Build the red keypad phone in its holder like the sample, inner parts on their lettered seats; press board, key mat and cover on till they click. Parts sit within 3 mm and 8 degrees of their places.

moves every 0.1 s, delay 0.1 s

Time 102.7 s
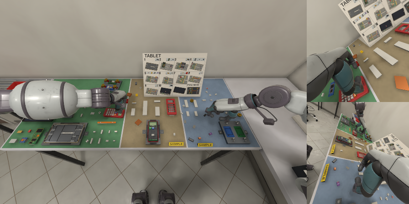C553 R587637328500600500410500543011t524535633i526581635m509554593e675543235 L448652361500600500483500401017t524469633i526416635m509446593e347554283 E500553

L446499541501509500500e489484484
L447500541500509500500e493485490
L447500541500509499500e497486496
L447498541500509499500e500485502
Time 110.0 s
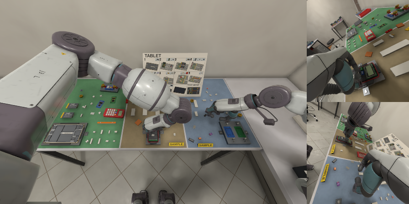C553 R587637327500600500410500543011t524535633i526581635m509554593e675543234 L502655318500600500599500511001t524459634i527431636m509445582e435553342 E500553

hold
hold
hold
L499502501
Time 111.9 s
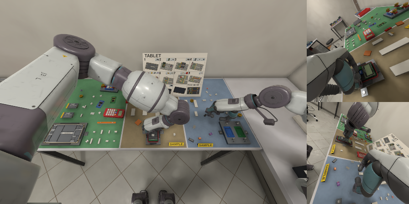C553 R587637327500600500410500543011t524535633i526581635m509554593e675543234 L501659318500600500599500511001t524459634i527430636m509445582e434555341 E500553

L493483503500493500500t500503500i500496500m500500502
L479483508500480499500t500505500i499492500m500501506
L464487514500466499500t500507499i498490499m500500507e447495489
L454494518499458500500t500507499i498491499m500500507e435498483
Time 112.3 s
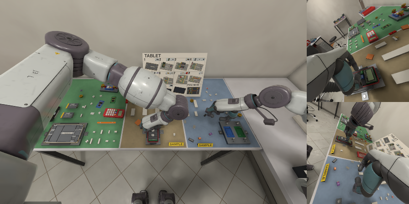C553 R587637327500600500410500543011t524535633i526581635m509554593e674543234 L495653320500600501595500530008t524463634i527424636m509446586e420552339 E500553

L452498520499455500500t500503500m500500505e433501478
L451501519499453500500e432503473
L452501519500453500500t500499500m500500502e433502468
L452499519500454500500t500499500e435500464
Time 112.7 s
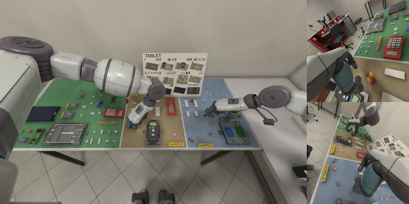C553 R587637327500600500410500543011t524535633i526581635m509554593e675543234 L476652328500600500557500582016t524468634i526417635m509446592e393553328 E500553

L451500518500454500500e438500461
L451501518500454500500e442500458
L451500519500454499500e445499455
L452499520500455499500e450497453
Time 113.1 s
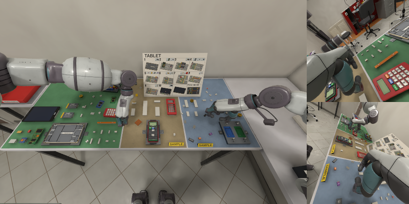C553 R587637327500600500410500543011t524535633i526581635m509554593e675543234 L456652336499600500493500600015t524467633i526417635m509446593e369552311 E500553

L451501518500455499500e454499451
L452499519501454500500e458497450
L452500518500454500500e462496450
L452501518500454499500e466496450
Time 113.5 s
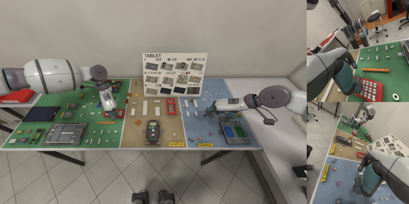C553 R587637328500600500410500543011t524535633i526581635m509554593e675543234 L438651343500600500439500579015t524467633i526417635m509446593e355552296 E500553

L452501519501454499500e469495450
L452501519501454500500e473495451
L452500518501455500500e477495453
L453499519502455500500e480493455
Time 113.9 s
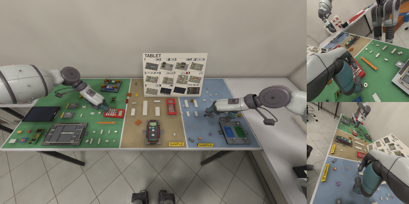C553 R587637327500600500410500543011t524535633i526581635m509554593e675543234 L415652352500600499401500515015t524467633i526417635m509446593e340549271 E500553

L453500518501454500500e484493459
L453501518501454500500e487493463
L454499519502455501500
L458501516501459501500
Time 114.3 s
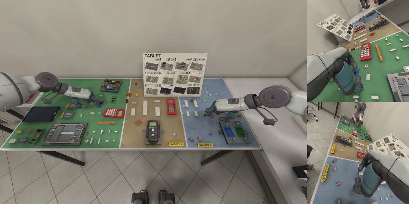C553 R587637328500600501410500543011t524535633i526581635m509554593e675543235 L395652360501600499413500451015t524467633i526417635m509446593e334546256 E500553

L464500515501463500500
L471502513502470501500
L479503510502478501500
L487505507501486501500
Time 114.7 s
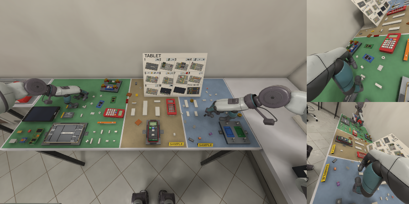C553 R587637328500600500410500543011t524535633i526581635m509554593e675543235 L380652366501600499448500415015t524467633i526417635m509446593e333545249 E500553

L493507504501492501500
L498507502
L500505500
L500502500500500501500
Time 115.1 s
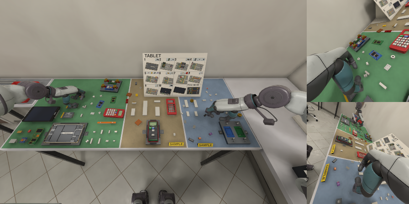C553 R587637328500600500410500543011t524535633i526581635m509554593e675543234 L377654367501600500457501410015t524467633i526417635m509446593e333545250 E500553

hold
hold
hold
hold
L501504496498500500500
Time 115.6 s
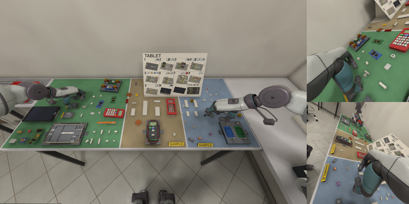C553 R587637328500600500410500543011t524535633i526581635m509554593e675543234 L377655367500600500457500410015t524467633i526417635m509446593e333545250 E500553

L501507490497500501500
L501511485496500502500
L500513483495500503500
L501514487495500502500e501498505
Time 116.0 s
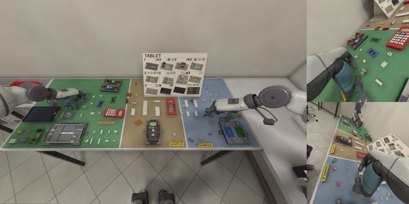C553 R587637328500600500410500543011t524535633i526581635m509554593e675543234 L377658362498600496457495410015t524467633i526417635m509446593e333546249 E500553

L501513492
L501509498
L500506499
L499502500
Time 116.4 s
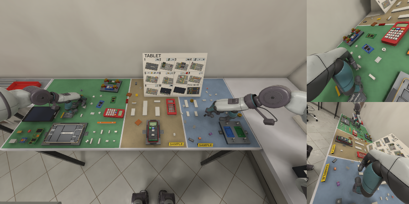C553 R587637327500600500410500543011t524535633i526581635m509554593e675543234 L378663359497600492457492410015t524467633i526417635m509446593e333545251 E500553

L499500500
L499500502
L498500504
L497500505
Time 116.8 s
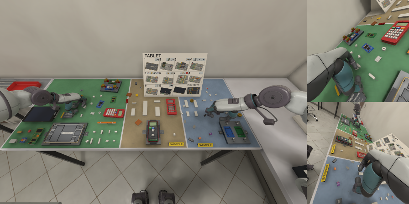C553 R587637328500600500410500543011t524535633i526581635m509554593e675543235 L377663360497600492457492410015t524467633i526417635m509446593e333546251 E500553

L497500505
L497500505
L498500504
L499500502
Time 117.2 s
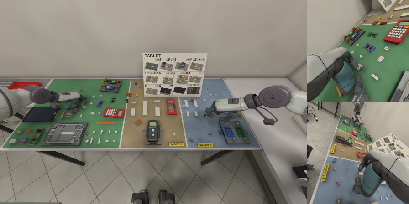C553 R587637327500600500410500543011t524535633i526581635m509554593e675543234 L376663362497600492457492410015t524467633i526417635m509446593e334546253 E500553

L500499501
L500492502
L500483504501500500500
L500481510504500499500
